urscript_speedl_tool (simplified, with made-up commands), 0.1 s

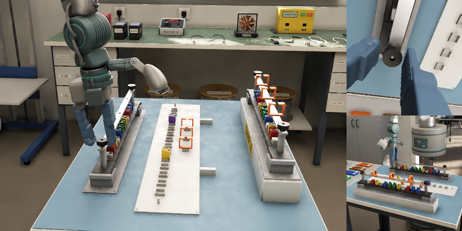R -148 396 824, 12 99 -1, 99 -12 -7, 32. Base. Camera 504, 0 38 93, 100 -1 0

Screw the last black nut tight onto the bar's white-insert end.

speedl(in_tool([0.018, -0.009, -0.010, 0.00, 0.20, -1.52]), a=5)
rq_move(163)
set_base([0.000, 0.000, 0.00])
